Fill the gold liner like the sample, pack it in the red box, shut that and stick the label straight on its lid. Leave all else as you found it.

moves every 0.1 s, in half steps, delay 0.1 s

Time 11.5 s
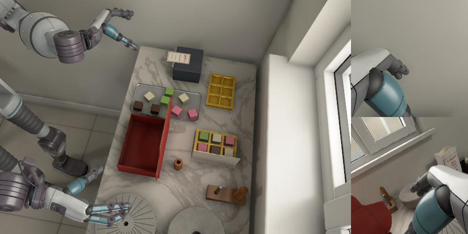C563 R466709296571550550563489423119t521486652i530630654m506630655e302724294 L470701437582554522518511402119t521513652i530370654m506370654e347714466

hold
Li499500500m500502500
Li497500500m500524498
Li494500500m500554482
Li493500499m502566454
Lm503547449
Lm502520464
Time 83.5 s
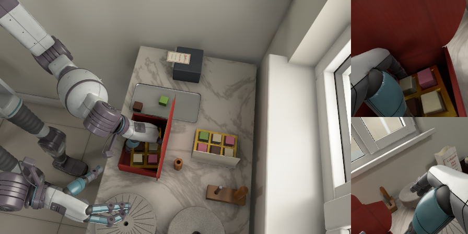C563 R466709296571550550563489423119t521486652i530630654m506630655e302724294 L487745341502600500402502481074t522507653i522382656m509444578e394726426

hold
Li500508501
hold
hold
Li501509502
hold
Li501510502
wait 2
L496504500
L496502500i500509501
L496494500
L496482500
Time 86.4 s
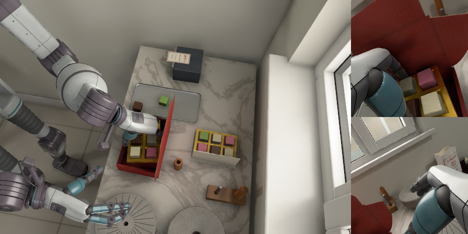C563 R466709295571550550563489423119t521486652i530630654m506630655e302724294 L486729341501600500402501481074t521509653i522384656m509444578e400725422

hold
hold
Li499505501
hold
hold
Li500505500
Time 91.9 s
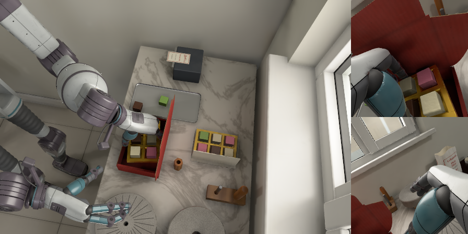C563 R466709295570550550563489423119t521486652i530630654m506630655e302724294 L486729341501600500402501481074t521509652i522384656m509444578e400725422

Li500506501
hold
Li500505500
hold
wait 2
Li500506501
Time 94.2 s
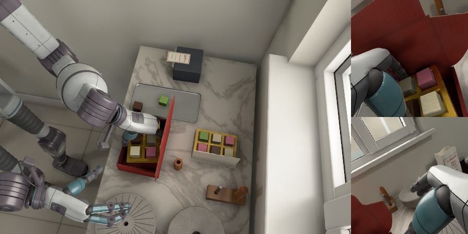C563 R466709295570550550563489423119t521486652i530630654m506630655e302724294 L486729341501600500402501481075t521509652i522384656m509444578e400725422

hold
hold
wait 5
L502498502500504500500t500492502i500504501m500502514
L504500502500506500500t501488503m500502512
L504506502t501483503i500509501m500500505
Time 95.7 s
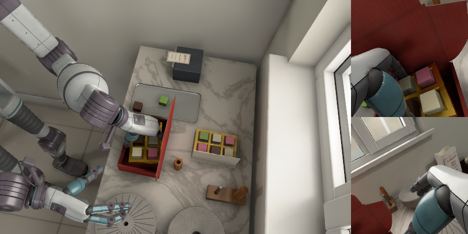C563 R466709295570550550563489423119t521486652i530630654m506630655e302724294 L487735342501600500401501483072t521505654i522381655m509446583e398726424

L500550500i500514502m500500497e485500517
L500544500e485500513
L500534500m500499498e487502509
L498524502
L500510502
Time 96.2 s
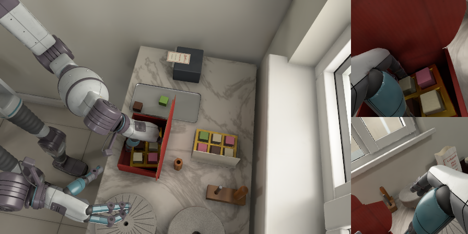C563 R466710296570550550563489423119t521486652i530630654m506630655e302724294 L487745342501600500401501483072t521506654i521382655m509445579e395726427

hold
Lt499488502m500499499
hold
Lt498498501i500503501
Lt498498501i500503501
Lt497498501
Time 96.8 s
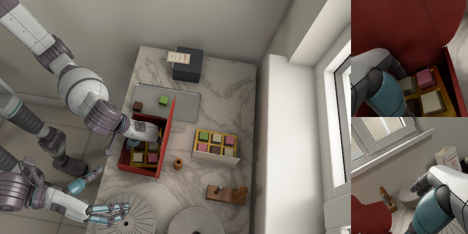C563 R466709295570550550563489423119t521486652i530630654m506630655e302724294 L487745342501600500401501483075t520507654i521381656m509444578e395726427

Lt497500500i500503501
Lt497501500
Lt497502499i500502501
hold
Li500494499
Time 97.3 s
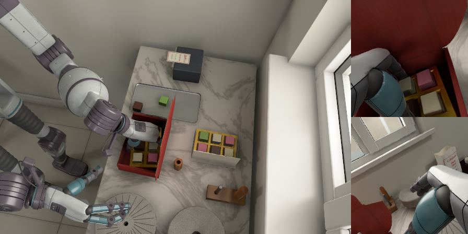C563 R466709296570550550563489423119t521486652i530630654m506630655e302724294 L487745342501600500401501483076t519509653i521382656m509444578e395726427

Lt498499500i500495499
Lt499498500i501494498
Lt499498501i501496499
Lt499498501i501499500
Lt500498501i501503501
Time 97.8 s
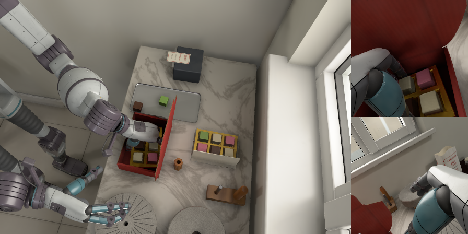C563 R466709296570550550563489423119t521486652i530630654m506630655e302724294 L487745342501600500401501483074t518505654i522378655m509444578e395726427

Lt500503499i500503501
L500496498t500506499i500503501
L500490498t500503499i499503501
L500490500t500503499i499501500
Li498497499
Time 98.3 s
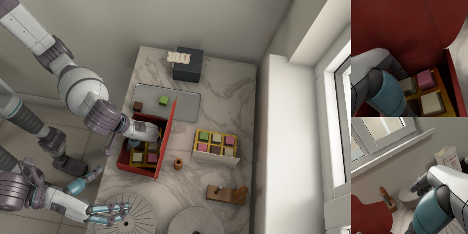C563 R466709295571550550563489423119t521486652i530630654m506630655e302724294 L487744342501600500401501483076t519509653i521382656m509444578e395726427

Li498496499
Lt500501500i499496499
L500498500i501493498
L500492500i503492498
L500480500i504493498
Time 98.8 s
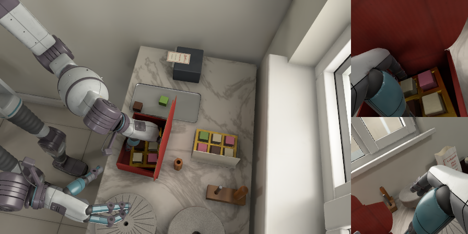C563 R466709296570550550563489423119t521486652i530630654m506630655e302724294 L487743342501600500401501483076t519508653i521379655m509444578e395726427

L500464498
L498450498
L498444500i499497499
L498444500i496497498e525496488
L500456500i497498499e523496492
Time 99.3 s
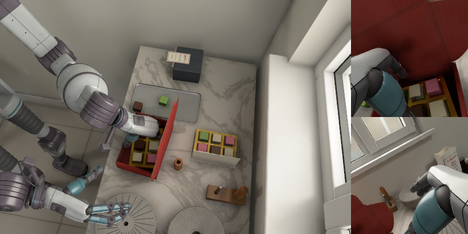C563 R466709295571550550563489423119t521486652i530630654m506630655e302724294 L487731342501600500401501483077t519509653i522379655m509444578e399725424

L500472500i501497499
L500488500i504496500
Lt500501500
Li504497500
Li504497499
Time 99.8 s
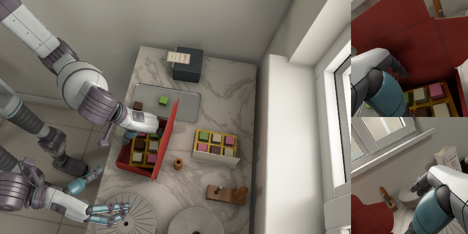C563 R466709296570550550563489423119t521486652i530630654m506630655e302724294 L487728342501600500401501483080t519510653i525376655m509444578e401725423

Li504497499
Lt502499500i502497499m500501503
L500500500500500498500t502495501i494501499m500502515
L500498502500500496500t502492501i493505499
L498498504500502496500t501490500i495507498
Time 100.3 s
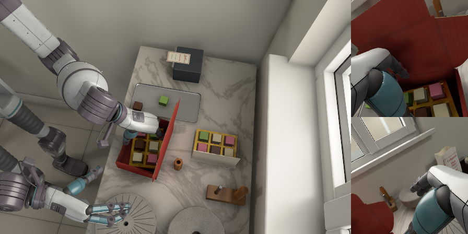C563 R466709295570550550563489423119t521486652i530630654m506630655e302724294 L487727342502600500401502483070t521505654i523384657m509446591e401725423

L498498504500502496500t500490500i498504498
L498498504500500494500t500490500
L500498504500500494500t500490500i500503499
L500498506501502492500t500490500i500507500
L499500508503502490500t500491500i500509500
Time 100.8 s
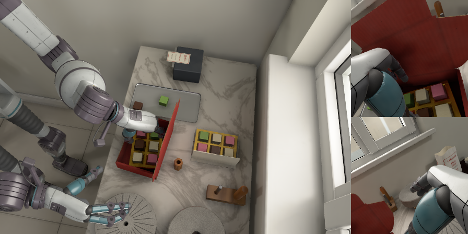C563 R466709295571550550563489423119t521486652i530630654m506630655e302724294 L487727343507600500401507485050t521489654i521391655m509446593e400725426

L497500508503502488500t500491500i500511500
L497500508501502486500t500491500i500511500
L499498508501504484500t500491500i500511500
L499500510501504484500t500491500i501511500
L501502508501504486500t500491500i501511500
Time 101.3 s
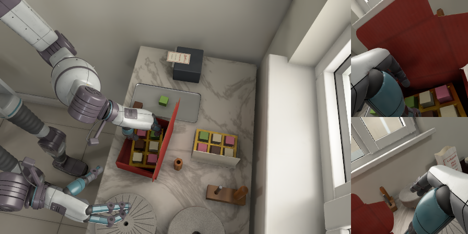C563 R466709295570550550563489423119t521486652i530630654m506630655e302724294 L487726345520598502403520487028t521476654i522408655m509446593e397725433

L506508506501502486500t500490500i501506500
L510508507503502486500t500497500i501505500
L508512507503502486500t500496500i500504500
L508510507501504486500t500498499m500500499e496492532
L508512507501504486500t501493498i501507498m500500497e496492532
